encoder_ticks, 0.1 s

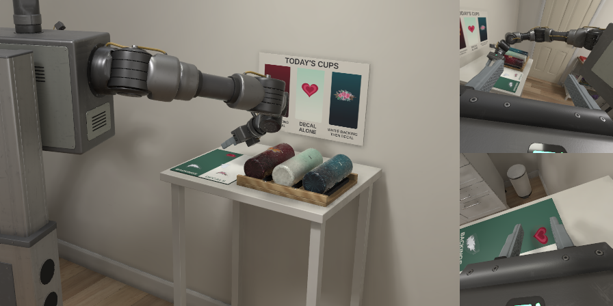R joints 70 50 -86 63 -37 36 -133, 657 -337 44, 33 75 -58, 91 -41 -1, 48. L joints 58 39 -34 106 -57 39 -111, 482 95 342, -20 -98 -7, -98 20 2, 110. Torso joints 773. Base. Camera -1192 -873 640, 91 27 -31, 28 -96 1
2840,2618,1069,2768,1624,2463,531,48,2709,2495,1661,3252,1403,2491,783,110,773,0,0,2048

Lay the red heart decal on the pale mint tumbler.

2814,2613,1080,2758,1652,2465,530,48,2708,2495,1662,3252,1403,2492,782,110,773,0,0,2048
